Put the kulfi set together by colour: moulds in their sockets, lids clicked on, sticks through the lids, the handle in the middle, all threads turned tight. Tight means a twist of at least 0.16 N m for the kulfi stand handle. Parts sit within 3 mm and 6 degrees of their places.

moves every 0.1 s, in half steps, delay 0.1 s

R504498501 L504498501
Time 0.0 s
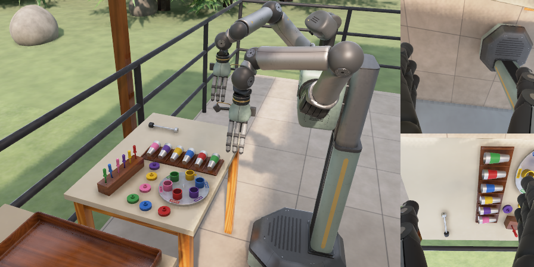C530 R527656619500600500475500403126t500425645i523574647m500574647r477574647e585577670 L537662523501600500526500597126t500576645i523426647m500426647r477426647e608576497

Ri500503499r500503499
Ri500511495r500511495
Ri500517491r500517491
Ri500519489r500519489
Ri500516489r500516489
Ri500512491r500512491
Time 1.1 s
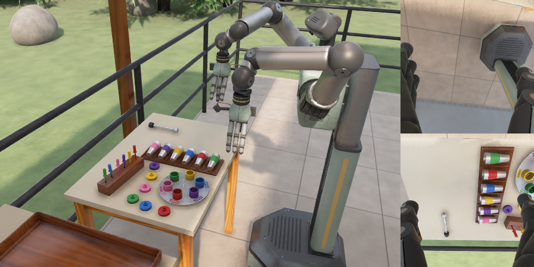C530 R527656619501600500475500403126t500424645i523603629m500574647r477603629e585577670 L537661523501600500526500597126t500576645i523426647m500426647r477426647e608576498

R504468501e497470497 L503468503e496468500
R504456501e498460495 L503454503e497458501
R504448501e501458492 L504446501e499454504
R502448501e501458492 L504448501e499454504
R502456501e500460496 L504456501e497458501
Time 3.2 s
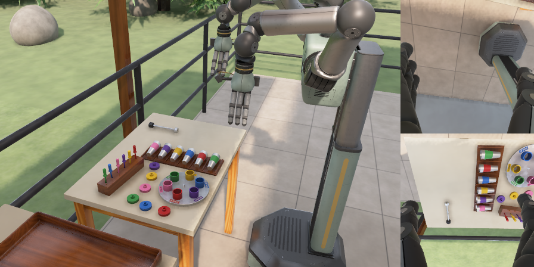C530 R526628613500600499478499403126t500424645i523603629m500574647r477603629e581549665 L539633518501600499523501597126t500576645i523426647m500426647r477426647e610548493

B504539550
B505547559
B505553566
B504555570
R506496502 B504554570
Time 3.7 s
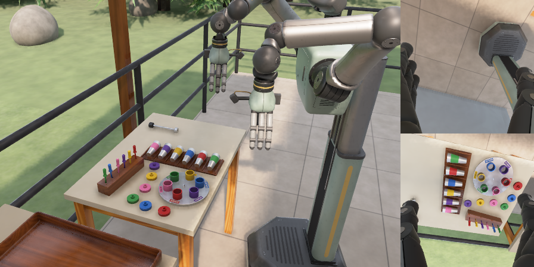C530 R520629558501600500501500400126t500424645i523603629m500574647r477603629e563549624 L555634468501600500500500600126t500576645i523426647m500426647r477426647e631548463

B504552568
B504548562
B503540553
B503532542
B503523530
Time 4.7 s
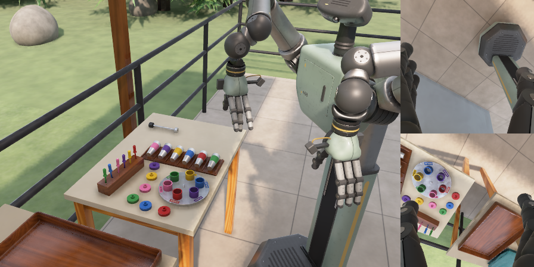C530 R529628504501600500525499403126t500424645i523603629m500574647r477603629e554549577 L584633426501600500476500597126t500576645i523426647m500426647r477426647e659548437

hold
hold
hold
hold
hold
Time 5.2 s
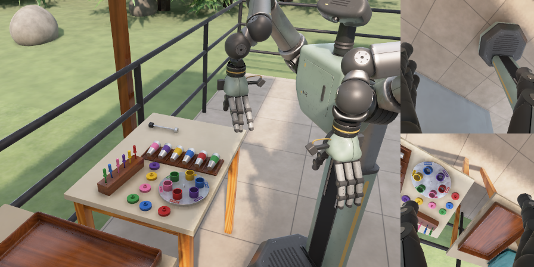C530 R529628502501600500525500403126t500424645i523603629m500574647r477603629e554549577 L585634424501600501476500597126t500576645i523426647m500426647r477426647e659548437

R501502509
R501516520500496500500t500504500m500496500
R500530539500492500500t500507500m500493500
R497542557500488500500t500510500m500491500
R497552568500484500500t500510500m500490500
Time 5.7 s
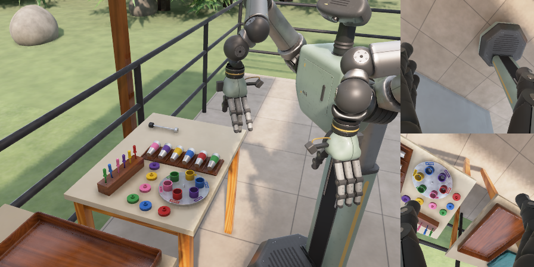C530 R529633509501600500529500404120t500430645i523603629m500568647r477603629e549550584 L585634424501600501476500597126t500576645i523426647m500426647r477426647e659548437

R497558572500482500500t500509500m500490500
R497560572500482500500t500508499m500489499
R496558569500482500500t500506499m500489499e474516554
R496560569500482500500t500506500m500489500e479516552
R496560569500480500500t500507500m500490500
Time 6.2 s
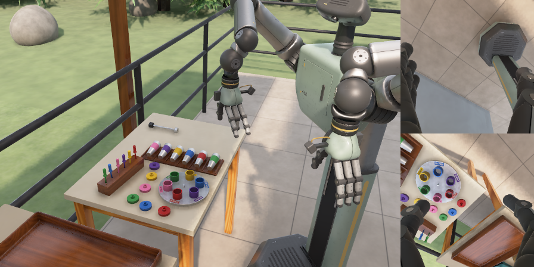C530 R527649527501600500545500411092t500442645i523603629m500551646r477603629e541555601 L585634425501600500476500597126t500576645i523426647m500426647r477426647e659548437

R497560572500480500500t500508500m500489500
R497560574500480500500t500509500m500489500
R497562574500478500500t500509499m500488500
R496562571500478500500t500509499m500495500e487524544
R496560569500478500500t500509500m500495500e488524541
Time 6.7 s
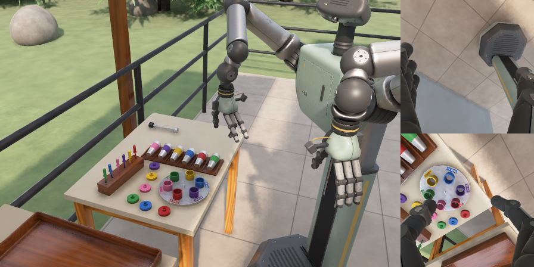C530 R526667547501600500562500421065t500452645i523603629m500535646r477603629e536562615 L585634425501600500476500597126t500576645i523426647m500426647r477426647e659548437

R496560569500478500500t500509500m500496500e488526542
R496560569500480500500t500509500e482544551
R496562571500480500500t500503500m500495499e477570564
R496562571500478500500t500513498i500496503m500479495r500496503e480574567
R496562571500478500500t500502500i500500501m500501500r500500501e488572564
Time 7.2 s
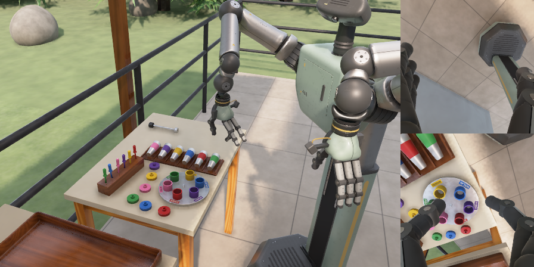C530 R524684565501600500576499435049t500462645i523603629m500529646r477603629e531576631 L585634424501600500476500597126t500576645i523426647m500426647r477426647e659548437

R498564570501480503500t500503500i500501499m500506501r500501499e494570564
R499564568499480502500t500500501m500510502e502574565
R498562566500480500500e507578565
R497562568500482500500e514570562
R496564565500482500500e518564552
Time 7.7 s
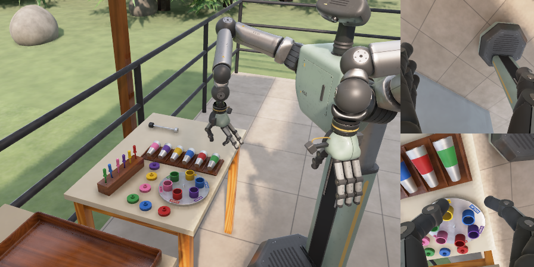C530 R522704585500600499588499453045t500467645i523602629m500530646r477602629e533596649 L585634425501600500476500597126t500576645i523426647m500426647r477426647e659548437

R497564561502484501500e520562549
R497562557499486502500e524560544
R499554547499488502500e522550537
R500540532500490500500
R500522517
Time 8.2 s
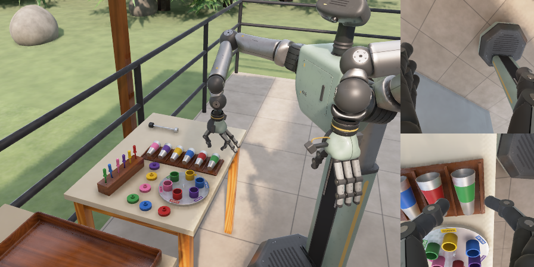C530 R521719599500600500593500464045t500467645i523602629m500530646r477602629e538610660 L585633425501600500476500597126t500576645i523426647m500426647r477426647e659548437

hold
hold
hold
hold
hold
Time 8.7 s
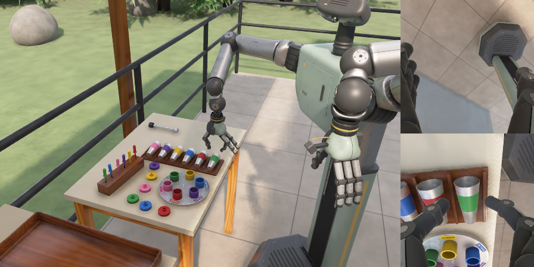C530 R521720600500600500594500465045t500467645i523602629m500530646r477602629e539610661 L585634425501600500476500597126t500576645i523426647m500426647r477426647e659548437

R504498501
R504498500
hold
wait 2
R501518498
R498538495
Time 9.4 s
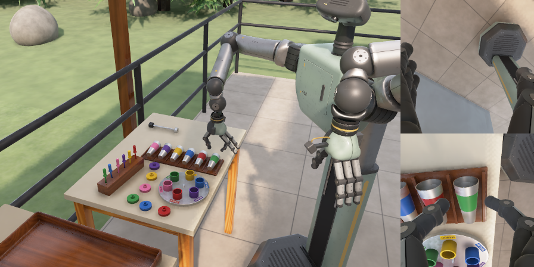C530 R521722599500600500594500465045t500467645i523602629m500530646r477602629e538611660 L585634425501600500476500597126t500576645i523426647m500426647r477426647e659548437

R497548497
R500548500
R502540501
R502528501
R502512501
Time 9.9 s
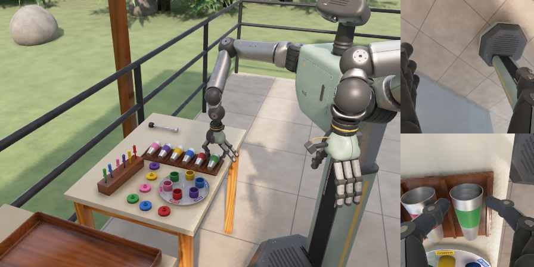C530 R521733599501600500594499465045t500467645i523602629m500530646r477602629e536617657 L585634425501600500476500597126t500576645i523426647m500426647r477426647e659548437

hold
hold
Rt500502500m500499500
Rt500505500m500496500
Rt500505500
Rt500505500m500496500
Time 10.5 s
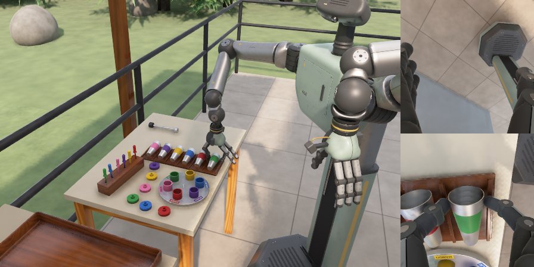C530 R521734599500600500594500465039t500470645i523602629m500528646r477602629e536617657 L585634425501600500476500597126t500576645i523426647m500426647r477426647e659548437

R502500501t500505500m500496500
Rt500501500m500498500
R502494501t500501499i500498502r500498502
R502470501i500496503r500496503
R500438500t500502499i500496504m500497499r500496504
R502412501i500497503r500497503e509454514
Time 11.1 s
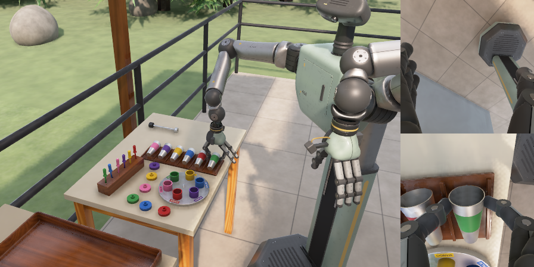C530 R521727599500600500594500465037t500472645i523600632m500527647r477600632e537614659 L585634425501600500476500597126t500576645i523426647m500426647r477426647e659548437

R500400500e511448515 Le495498496
R489410489i500499500r500499500e504456506
R474432479497498501500e495468490
R449452461497496501500
R426468443496496500500
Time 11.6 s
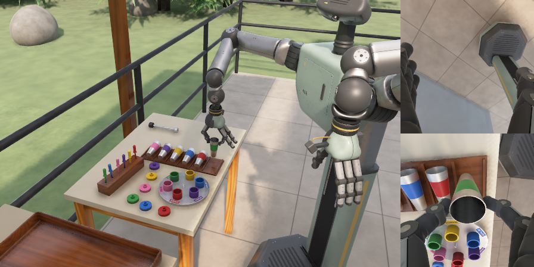C530 R514706594499600498594500466037t500472645i523595636m500527646r477595636e537604658 L585634425501600500476500597126t500576645i523426647m500426647r477426647e659548437

R415480432493494502500
R417488433494494504500
R417492433494494504500e463496425
R415496432492494503500e465498420
R414500434492494503500
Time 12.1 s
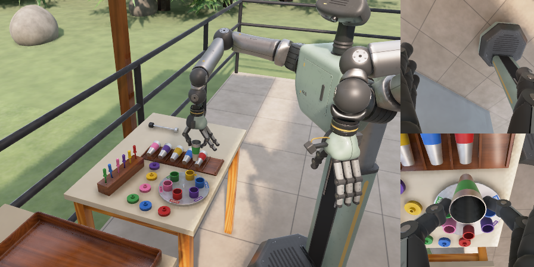C530 R490703575498600492596500472037t500472645i523594636m500527646r477594636e527602639 L585634425501600500476500597126t500576645i523426647m500426647r477426647e659548437

R418502435495496502500
R431504445495496502500
R449506461
R473502481
hold
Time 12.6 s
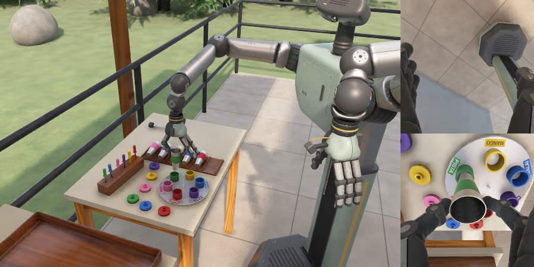C530 R474705562498599489597500475037t500472645i523594636m500527646r477594636e522605622 L585634424501600500476500597126t500576645i523426647m500426647r477426647e660548437

R501498503
R501498503497500501500
hold
hold
R506512502t500503500i500505496m500495499r500505496
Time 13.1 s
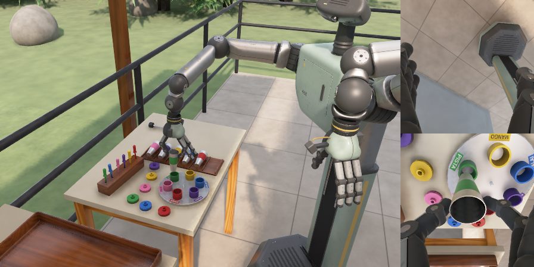C530 R474704562497599488597500475037t500472645i523594636m500527646r477594636e522605623 L585634425501600500476500597126t500576645i523426647m500426647r477426647e659548437

R509524504t500506499i500503498m500492498r500503498
R507530503i500501500m500491498r500501500
R504528501503500499500i500498501r500498501
R499528497504500495500i500497502r500497502
R496530494507500494500i500498502r500498502
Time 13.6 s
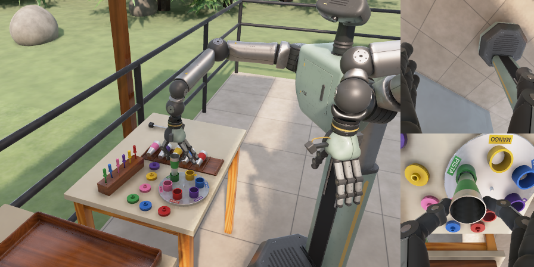C530 R475712561499599489597498474035t500473645i523591638m500526646r477591638e521609620 L585634425501600500476500597126t500576645i523426647m500426647r477426647e659548437

R497528497
R500518500503500499500
R503508503
R503502503i500499501r500499501
hold
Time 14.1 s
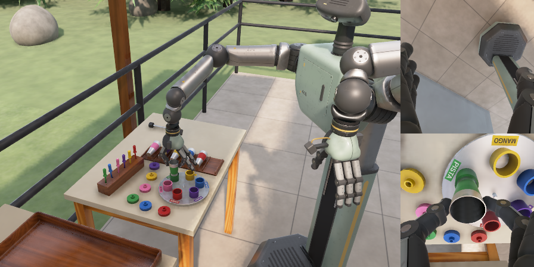C530 R474717561501600492597497474035t500473645i523592638m500526646r477592638e521612615 L585634425501600500476500597126t500576645i523426647m500426647r477426647e660548437

hold
Rt500504499i500500499m500494499r500500499
Rt500501500i500501500m500498500r500501500
Rt500499500m500501500
Ri500500501r500500501
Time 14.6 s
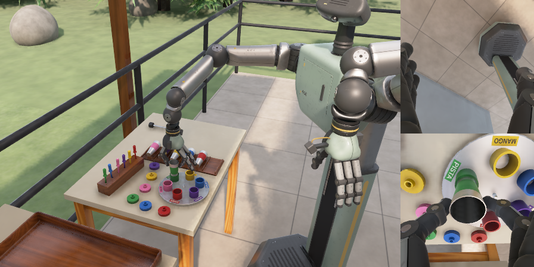C530 R474717561501600492597497474037t500472645i523591638m500527647r477591638e521612615 L585634424501600500476500597126t500576645i523426647m500426647r477426647e659548437

Rt500499500i500500501m500501500r500500501
Rt500499500i500500501m500501500r500500501
Rt500496500m500503500
Rt500497500
Rt500497500i500504497r500504497
Ri500508494r500508494
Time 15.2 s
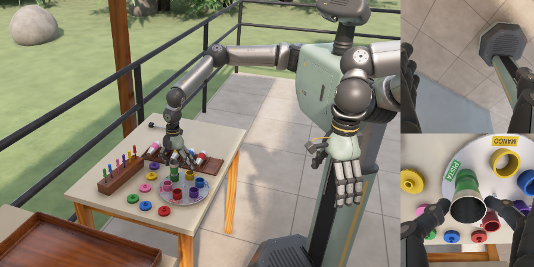C530 R474717561501600492597497474044t500469645i523591639m500530646r477591639e521612615 L585634425501600500476500597126t500576645i523426647m500426647r477426647e659548437

R501496503
R503484503i500507494r500507494
R507472509
R518478526i500504496r500504496
R533490543501502498500e506484545
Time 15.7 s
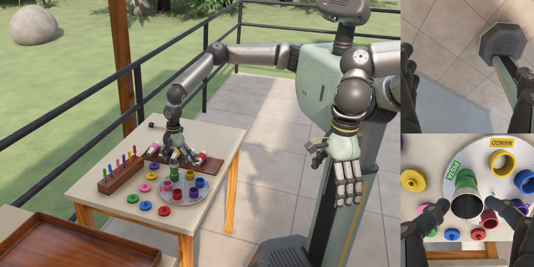C530 R476713563500600492597498474045t500468645i523598633m500531646r477598633e521610619 L585634424501600500476500597126t500576645i523426647m500426647r477426647e659548437

R547502561503504499500i500503498r500503498
R554508575504504501500
R557512578504506501500i500504496r500504496
R558514577504506500500i500503497r500503497
R558516577504504500500
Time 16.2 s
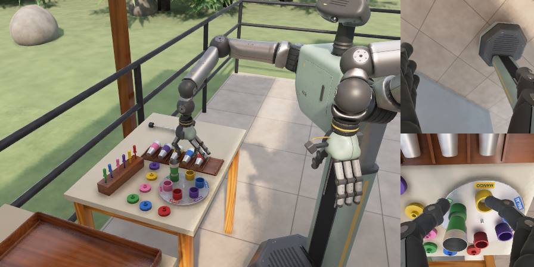C530 R491716584500600496595499469045t500468645i523602630m500531646r477602630e526608639 L585634425501600500476500597126t500576645i523426647m500426647r477426647e659549437

R556518576504504500500
R556518576504506500500e531502562
R553518573e533502554
R546516559503504499500
R534514544
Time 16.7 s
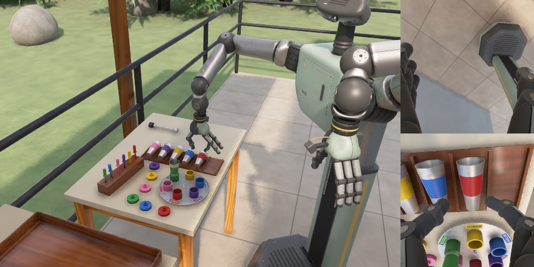C530 R505721602500600499594500465045t500468645i523602629m500531646r477602629e536609656 L585634425501600500476500597126t500576645i523426647m500426647r477426647e659548436

R519508523
hold
hold
R498516499
R497534501
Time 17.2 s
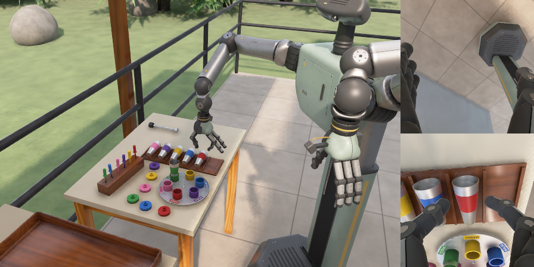C530 R506723604500600499594500465045t500468645i523602629m500531646r477602629e537611658 L585634425501600500476500597126t500576645i523426647m500426647r477426647e659548436

R499542502
R502540501
R502532501
R502522501
hold
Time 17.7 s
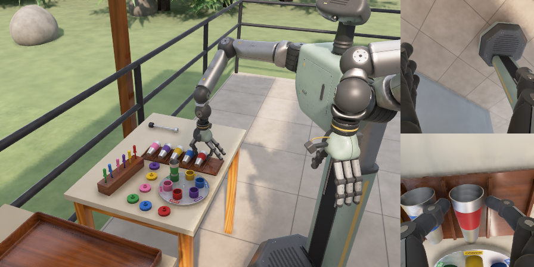C530 R505734604500600499594500465045t500468645i523602629m500531646r477602629e535616656 L585634425501600500476500597126t500576645i523426647m500426647r477426647e659548436

hold
R502498501
hold
Rt500502500m500498500
Rt500505500m500495500
hold
Rt500505500m500495500
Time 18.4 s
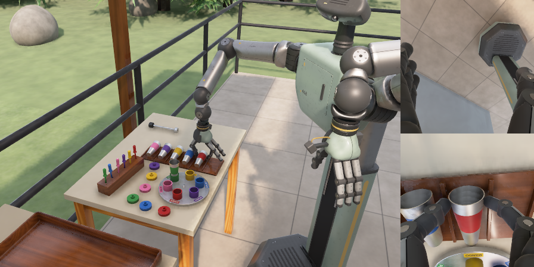C530 R505734604500600499594500465038t500471645i523602629m500527647r477602629e535616656 L585634425501600500476500597126t500576645i523426647m500426647r477426647e659548436

Rt500502500m500499500
Ri500499501m500498499r500499501
R500494500i500497503r500497503
R500472500i500496503m500497499r500496503
R502442501i500496503r500496503
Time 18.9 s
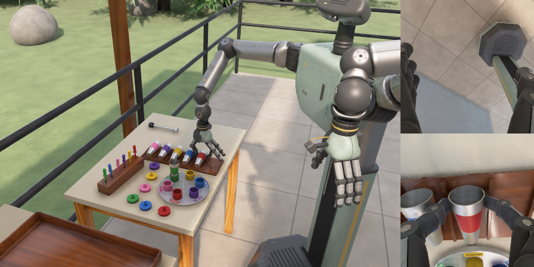C530 R505729604500600499594500465037t500472645i523599632m500527646r477599632e536615656 L585634425501600500476500597126t500576645i523426647m500426647r477426647e659548436

R502416501e509456514 Le496502499
R503406499i500499501r500499501
R498414493
R493432480500498500500
R481450450
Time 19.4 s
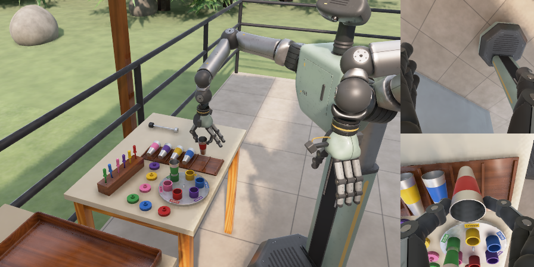C530 R504708601499600499594500466037t500472645i523597633m500527646r477597633e538605660 L585634425501600500476500597126t500576645i523426647m500426647r477426647e659549436

R473466421497498501500
R466478405496496500500
R467484403496496500500e458492421
R467488403495496502500e462490416
R465490402494496504500
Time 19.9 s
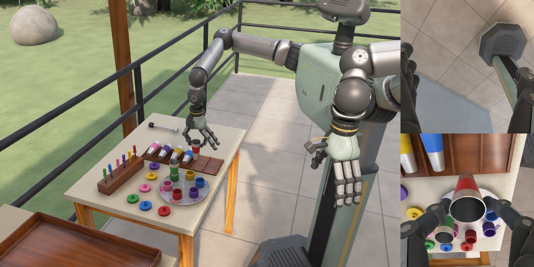C530 R495703575499600495595500469037t500472645i523597634m500527646r477597634e527602640 L585634425501600500476500597126t500576645i523426647m500426647r477426647e659549437

R467494403495496502500
R468496401495496502500
R465498402495496502500
R465500402495496502500
R466502405495496502500
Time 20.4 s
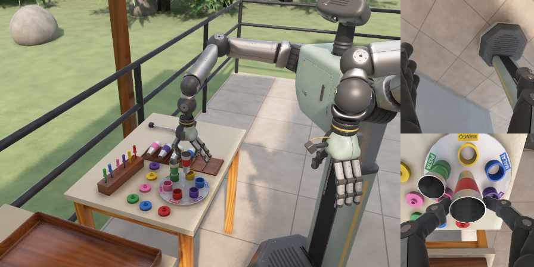C530 R486703550498600491596500473037t500472645i523597634m500527646r477597634e521604616 L585634425501600500476500597126t500576645i523426647m500426647r477426647e659549437

R469502408495498502500
R473502423495498502500
R480502443
R489502472
hold
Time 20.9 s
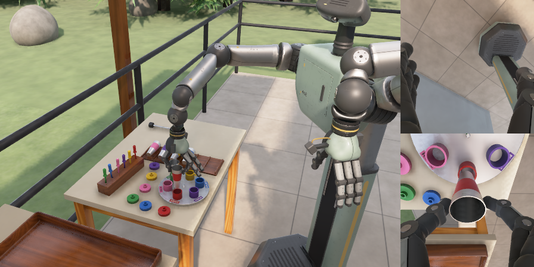C530 R479704531498599489597499474037t500472645i523597634m500527646r477597634e521607597 L585634424501600500476500597126t500576645i523426647m500426647r477426647e660549437

hold
hold
R502498501499500502500
R502498501
R504504501t500503499i500498501m500495499r500498501
